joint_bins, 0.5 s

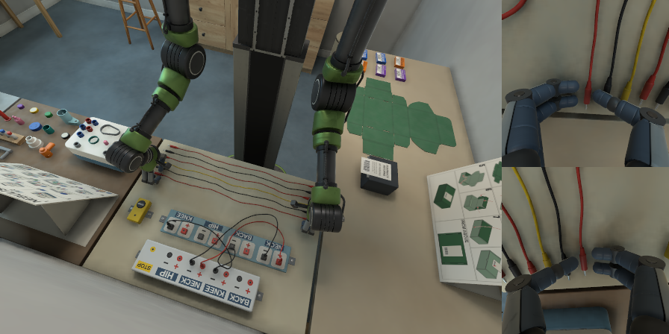R joints 14 -4 74 -9 -110 -14, 324 -299 8, -1 0 -100, 100 -1 -1, 17, tips 0 -18 130, 12 17 131, -12 17 131. L joints 12 -3 74 -9 -110 -13, 332 291 7, 0 0 -100, -100 2 0, 18, tips 0 18 130, 12 -17 130, -12 -17 131. Torso joints 813. Base. Camera 664 124 810, -52 -10 -85, -28 96 6

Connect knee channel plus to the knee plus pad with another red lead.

127 133 114 129 138 130 19 128 131 128 128 124 128 128 124 128 128 133 113 129 137 130 20 128 125 128 128 131 128 128 131 128 127 128 128 128
